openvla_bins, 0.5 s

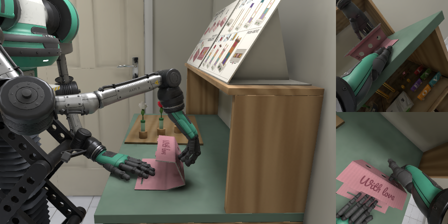R 18 121 738, -39 89 25, 92 38 8, 0, tips 64 96 80, 22 69 126, 4 91 126, -12 91 121, -29 68 108. L -135 243 803, 38 92 7, -85 32 42, 31, tips 56 -104 74, 27 -145 95, 4 -155 99, -18 -146 95, -40 -123 85. Base. Camera 1136, 1 -97 -24

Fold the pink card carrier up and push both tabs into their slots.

85 123 127 142 136 123 0 128 128 128 125 129 128 128 128 128 128 128 128 127 131 129 128 128 128 128 128 128 40 128 128 128 128 130 130 128 130 129 128 130 129 128 127 127 128 128 128
